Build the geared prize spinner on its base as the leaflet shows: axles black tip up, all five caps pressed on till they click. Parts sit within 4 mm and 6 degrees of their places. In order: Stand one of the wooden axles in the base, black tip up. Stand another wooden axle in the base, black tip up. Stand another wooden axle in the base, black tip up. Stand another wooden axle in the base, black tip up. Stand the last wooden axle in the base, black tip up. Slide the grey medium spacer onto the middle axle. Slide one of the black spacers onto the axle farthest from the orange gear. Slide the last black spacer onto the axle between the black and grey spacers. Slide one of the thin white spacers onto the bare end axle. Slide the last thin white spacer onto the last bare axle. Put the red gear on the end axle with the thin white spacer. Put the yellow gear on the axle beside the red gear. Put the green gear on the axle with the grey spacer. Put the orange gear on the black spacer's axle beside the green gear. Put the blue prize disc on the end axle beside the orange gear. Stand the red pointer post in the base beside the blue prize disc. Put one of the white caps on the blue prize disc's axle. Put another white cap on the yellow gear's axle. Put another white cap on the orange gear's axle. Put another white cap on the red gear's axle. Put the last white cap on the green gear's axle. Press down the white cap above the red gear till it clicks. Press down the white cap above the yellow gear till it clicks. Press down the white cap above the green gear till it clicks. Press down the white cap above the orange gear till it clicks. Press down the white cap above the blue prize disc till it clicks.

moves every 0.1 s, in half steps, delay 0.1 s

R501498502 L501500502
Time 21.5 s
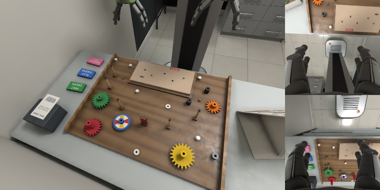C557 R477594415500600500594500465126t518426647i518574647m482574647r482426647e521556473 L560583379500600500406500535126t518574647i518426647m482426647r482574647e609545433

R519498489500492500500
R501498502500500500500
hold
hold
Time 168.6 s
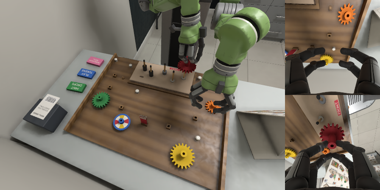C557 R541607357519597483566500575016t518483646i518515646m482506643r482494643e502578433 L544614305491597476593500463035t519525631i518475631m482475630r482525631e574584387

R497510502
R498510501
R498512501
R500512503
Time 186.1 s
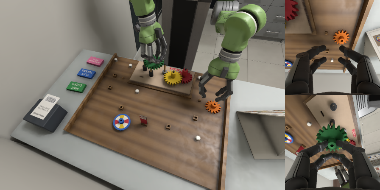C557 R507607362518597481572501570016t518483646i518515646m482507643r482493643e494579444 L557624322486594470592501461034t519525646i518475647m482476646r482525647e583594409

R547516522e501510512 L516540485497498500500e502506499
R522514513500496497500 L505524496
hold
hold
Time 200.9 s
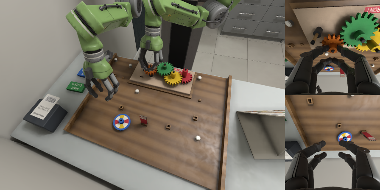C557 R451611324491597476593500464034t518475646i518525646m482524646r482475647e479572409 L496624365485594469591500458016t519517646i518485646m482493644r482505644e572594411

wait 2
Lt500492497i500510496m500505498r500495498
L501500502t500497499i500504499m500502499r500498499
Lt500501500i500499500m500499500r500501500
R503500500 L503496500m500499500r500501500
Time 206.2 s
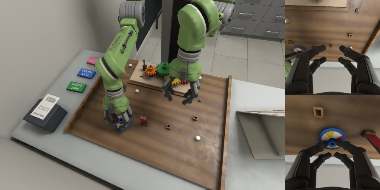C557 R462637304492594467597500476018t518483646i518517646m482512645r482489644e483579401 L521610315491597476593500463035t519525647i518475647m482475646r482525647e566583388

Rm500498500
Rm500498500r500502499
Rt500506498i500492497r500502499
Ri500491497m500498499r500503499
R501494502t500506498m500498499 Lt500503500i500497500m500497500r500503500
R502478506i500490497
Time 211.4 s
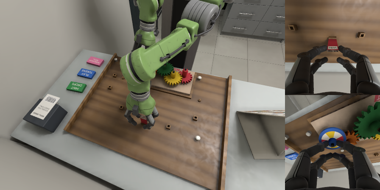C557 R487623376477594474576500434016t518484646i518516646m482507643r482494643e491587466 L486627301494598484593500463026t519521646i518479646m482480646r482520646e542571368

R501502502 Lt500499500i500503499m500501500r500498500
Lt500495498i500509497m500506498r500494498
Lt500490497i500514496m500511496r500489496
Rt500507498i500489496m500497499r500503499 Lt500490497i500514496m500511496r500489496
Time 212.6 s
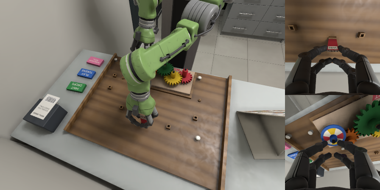C557 R486619377477594474574500432027t518479646i518521646m482513644r482488644e492586465 L486628301494598484593500463023t519520646i518481646m482492642r482507642e542571368

R435486547498546504500m500509502r500490502
R429510551498556504500m500505501
R430528550498564504500m500503501r500497501
R435534547499566506500
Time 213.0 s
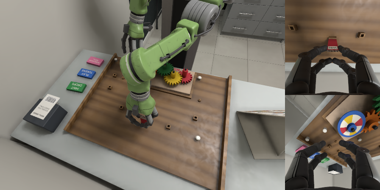C557 R472617387468593482546499411033t518475647i518525646m482523646r482476646e493586469 L486627301494598484593500463023t519520646i518481646m482492642r482507642e542571368

R439538546499566506500r500499500
R441540545499566506500
R442542546501564504500
R441542547501560504500
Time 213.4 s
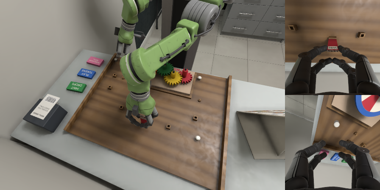C557 R459626396461592499501500400034t518475647i518525646m482524647r482475646e496585471 L486628301494598484593500463023t519520646i518481646m482492642r482507642e542571368

R441540545501550504500
R446536541501540504500
R457526533501526504500
R470516523501514502500
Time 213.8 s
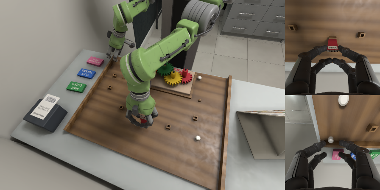C557 R447634405461591514467500406034t518475647i518525646m482524647r482475646e499587469 L486627301494598484593500463023t519520646i518481646m482492642r482507642e542571368

R486506511
R496502505
R502500503500500503500
hold
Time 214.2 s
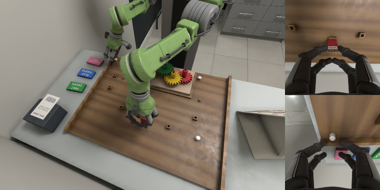C557 R444636408461591516464500407034t518475647i518525646m482524647r482475646e500588468 L486628301494598484593500463023t519520646i518481646m482492642r482507642e542571368

hold
hold
hold
R502512499t500505500i500496500m500495500r500505500 L501472502
R502524499 L502444503
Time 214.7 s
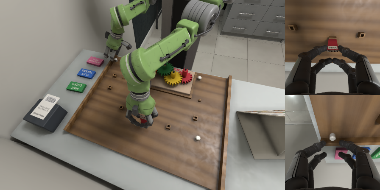C557 R444636408460591515463500407033t518476647i518525646m482524647r482475646e500588468 L486627301494599484593500463023t519520646i518481646m482492642r482507642e542571368

R503524500t500505500i500496500m500495500 L501420512
R503514500t500505500i500496500m500495500r500505500e499518498 L502412529
R501506502t500505500i500496500m500495500r500505500e500518497 L499424568
Rt500505500i500496500m500495500r500505500 L499446608
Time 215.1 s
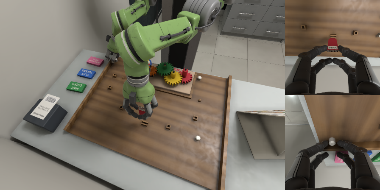C557 R444640407460590516463500407021t518483647i518520646m482518647r482481646e500590468 L486611304493598483593500463023t519520646i518481646m482492642r482507642e541568369

Rt500505500i500496500m500495500r500505500 L498470637
Rt500505500i500496500m500495500r500505500 L497484648
Rt500499500i500501500m500495500r500505500 L496496651
Rt500499500m500495500r500505500 L497502648502498499500
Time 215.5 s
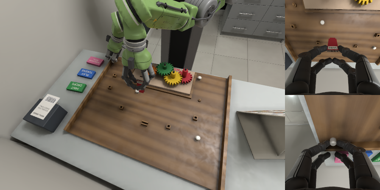C557 R444640407460591515463500407015t518487647i518518647m482512647r482487647e500591468 L485605332493598483593500463023t519520646i518481646m482492642r482507642e545572384

Rm500494500r500505500 L497508638
Rm500494500r500505500 L497512622
Rr500505500 L500516590
Rt500504499i500495499m500496498r500504499 L502516559e512506523
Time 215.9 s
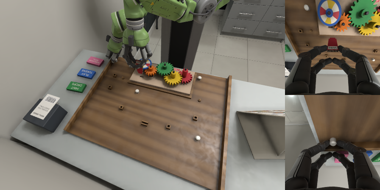C557 R444640407460591515463500407017t518486647i518519647m482507647r482492647e500591468 L484607358493598483593500463023t519520646i518481646m482492642r482507642e551577399

Rt500508497i500490497m500491495r500509496 L500510530e506500511
Rt500501500i500499500m500498499r500502499 Le501498502
Rt500503499i500496499m500493498r500507498
Rt500507497i500490496m500488495r500511495
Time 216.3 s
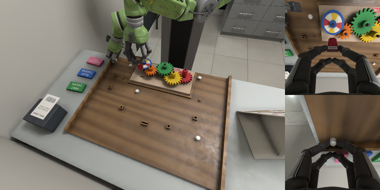C557 R444640407460591515463500407015t518487647i518518647m482506647r482493647e500591468 L484609364494598483593500463023t519520646i518481646m482492642r482507642e552578402

Rt500510496i500487495m500485493r500515493
Rt500509496i500487495
Rm500485493
hold
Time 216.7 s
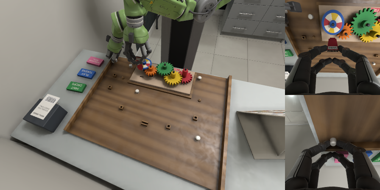C557 R444640407460591515463500407013t518488646i518517646m482505647r482494647e500591468 L484609363494598484593500463023t519520646i518481646m482492642r482507642e552578402

hold
L502514503499500498500
L502528503
L502536503
L503534500
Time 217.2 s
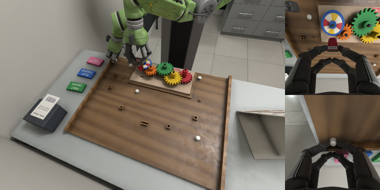C557 R444640407460591515463500407013t518488646i518517646m482505647r482494647e500591468 L484612364495598483593499464023t519520646i518481646m482492642r482507642e553580402

L503538500
L503542500498500501500
L501536502
L502522503
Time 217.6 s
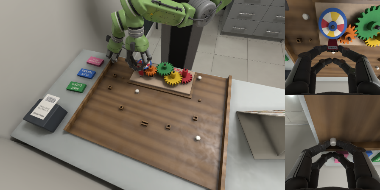C557 R444640407460591515463500407013t518488646i518517646m482505647r482494647e500591468 L484620363494598483593499464023t519520646i518481646m482492642r482507642e554585403

hold
hold
hold
L503504500
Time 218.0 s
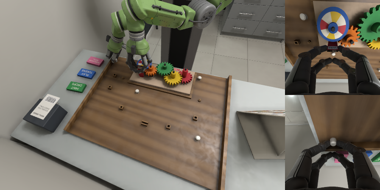C557 R444640407460591515463500407013t518488646i518517646m482505647r482494647e500591468 L484623364494598483593499463023t519520646i518481646m482492642r482507642e554587403

L503510500
hold
hold
L501498502
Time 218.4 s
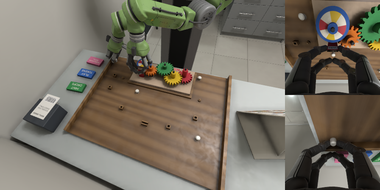C557 R444640407460591515463500407013t518488646i518517646m482505647r482494647e500591468 L484624364494598483593499463023t519520646i518481646m482492642r482507642e555587404

hold
L501500502t500493498i500511497
Lt500498499i500504499
L501500502t500501500i500499500m500499500r500501500
Lt500501500i500499500m500498500r500502500
Lt500501500i500498500m500497500r500503500
L503500500t500502500i500498500m500497500r500503500
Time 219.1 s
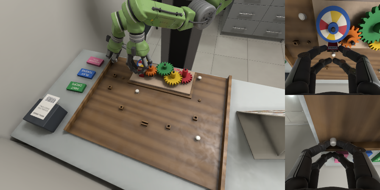C557 R444640407460591515463500407013t518488646i518517646m482505647r482494647e500591468 L484624364494598483593499463027t519521647i518479647m482491642r482508642e555587404

R503494500 L503496500t500506500i500494500m500491502r500509502
R503474500 L503474500t500507500i500493500m500486503r500514503
R504450499500496500500 L505450496t500504500i500495500m500486503r500515503
R520428490500482500500 L518442477m500490502r500511502
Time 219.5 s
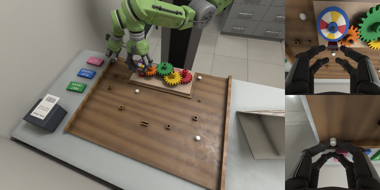C557 R444637407460591515464500407013t518488646i518517646m482505647r482494647e500590468 L484621363494598483593499463039t519528647i518473647m482481644r482519645e554587403

R538418477500466500500e492494506 L537454452m500494501
R553428465500450500500e488500511 L560478420497500500500m500497501r500503501
R562442456500438500500e485502514 L574502396m500498501r500502501e532500473
R568456454502430499500e484500515 L582520383497500502500e534504472
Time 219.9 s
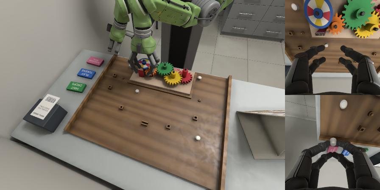C557 R452622401458591504490499400013t518488646i518517646m482505647r482494647e498588469 L492614351494598482593499463040t519528647i518472647m482473646r482527646e556583400

R568464454500426500500 L582528380497500502500
R566470455500426500500 L582532383496500501500
R568472454500426500500 L580534384494500502500
R572474453500426500500 L580538384494500502500
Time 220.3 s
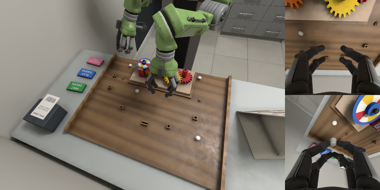C557 R465615391461590482541500409013t518488646i518517646m482505647r482494647e495589473 L509620327493598481593500463040t519528647i518472647m482472647r482528647e562584393

R575478453500430500500 L582540386494500502500
R575482453499440498500 L582540386494498502500
R572488456500450497500 L579540385
R558496464500466497500 L573538395496500501500
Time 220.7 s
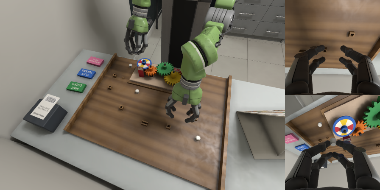C557 R481611380473590467578500437013t518488646i518517646m482505647r482494647e492590470 L525628303491597478593500464040t519528647i518472647m482472647r482528647e566586384

R539504475500480500500 L563536407496500501500
R522504489 L547528432
Re502514489 L530518457e504494479
R501498504499500498500 L514508479
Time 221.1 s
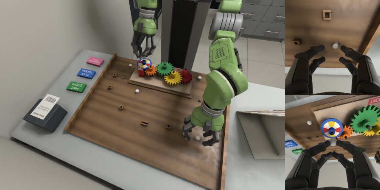C557 R488611375478591464585500448013t518488646i518517646m482505647r482494647e491591466 L537635285490597477593501464040t519528647i518472647m482472647r482528647e569585372

hold
hold
hold
hold
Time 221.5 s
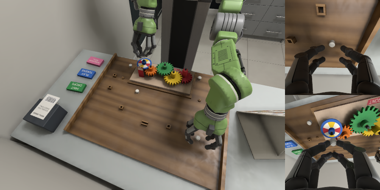C557 R488611376478591464585500448013t518488646i518517646m482505647r482494647e491592465 L538636283491597476593500464040t519528647i518472647m482472647r482528647e569584371

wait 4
R500500503 L500498503
hold
hold
R498498501 L500498503
hold
R500500503 L500500503t500497500i500503500m500503500r500497500
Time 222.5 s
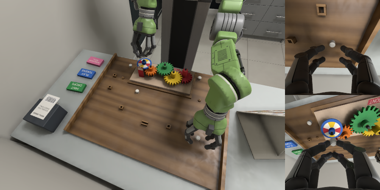C557 R488611376478591464585500448013t518488646i518517646m482505647r482494647e491592465 L538636284491597476593500464040t519528647i518472647m482472647r482528647e569584371

R498512504 L498512501t500495500i500505500m500505500r500495500
R496524505 L497524500t500495500i500505500m500505500r500495500
R498524504 L497524500t500495500i500505500m500505500r500495500
R500518503 L498514501t500495500i500505500m500505500r500495500
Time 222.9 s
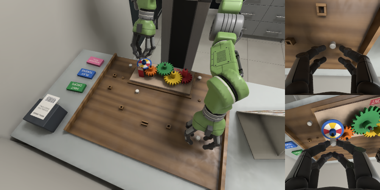C557 R487614376478591464585500448013t518488646i518517646m482505647r482494647e491593466 L538639283491597476593500464032t519524647i518476647m482476647r482524647e569585371

R501510502 L501506502t500495500i500505500m500505500r500495500
R501508502 Lt500495500i500505500m500505500r500494500
R501508502 Lt500495500i500505500m500505500r500494500
R500510503 L500498503t500495500i500505500m500505500r500494500
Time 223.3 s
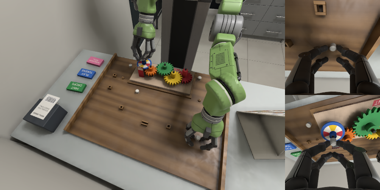C557 R487617376478591464585500448013t518488646i518517646m482505647r482494647e491594468 L538641283491597476593500464020t519518647i518481647m482482647r482518647e569585371

R500510503 Lt500495500i500505500m500505500r500494500
R500508503 Lt500500499i500501500m500505500r500494500
Lm500505500r500494500
R501500502 Lm500505500r500494500
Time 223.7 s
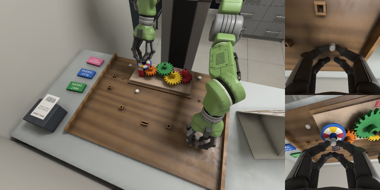C557 R487619376478591464585500448013t518488646i518517646m482505647r482494647e491594468 L537641283491597476593500464015t519515647i518483648m482487647r482511647e569586371

Lm500505500r500495500
Lt500501500m500506499
Rt500506498i500490497m500489495r500511495 Lt500498500i500505498m500503498r500496498
Rt500502499i500497499m500496498r500504498 Lt500494498i500510496m500508496r500491495
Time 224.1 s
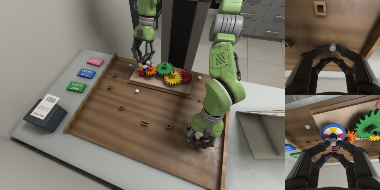C557 R487619376478591464585500448013t518488646i518517646m482505647r482494647e491594468 L537641283491597476593500464017t519516646i518484647m482492647r482506647e569586371

R501498502t500499500i500501500m500501500r500499500 Lt500491497i500515494m500512494r500487493
Rt500499500i500501500m500501500r500499500 Lt500491496r500487493
Rt500498500i500502500m500502500r500498500
Rt500498500i500502500m500502500r500498500 Lm500512494
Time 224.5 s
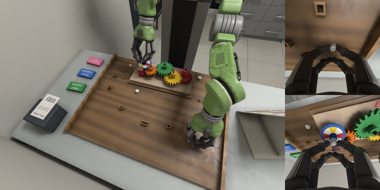C557 R487619376478591464585500448016t518486647i518519646m482507647r482492647e491594468 L537641283491597476593500464013t519515646i518486646m482493646r482504646e569586371

R500496503t500495500i500506500m500507500r500493500 Lt500491497r500488494
R495480506503504500500t500489500i500511500m500517500r500484500
R484464512503512500500t500491500
R461466525505532496500i500505500
